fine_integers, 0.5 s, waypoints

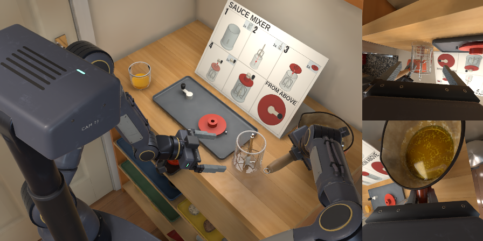R 588 -248 104, 42 24 -88, -41 -81 -41, 21. L 472 -41 87, 63 -68 -37, 73 68 0, 110. Base. Camera -186 -328 1065, 55 34 -76, 53 -85 0
58777,-24759,10385,-26532,7124,-5023,2085,47244,-4098,8672,7941,18266,-5373,10964,0,0,0

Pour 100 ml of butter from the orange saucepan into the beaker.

58821,-24857,10974,-26517,7031,-5422,0,47241,-4097,8654,7938,18265,-5375,10964,16,8,-6
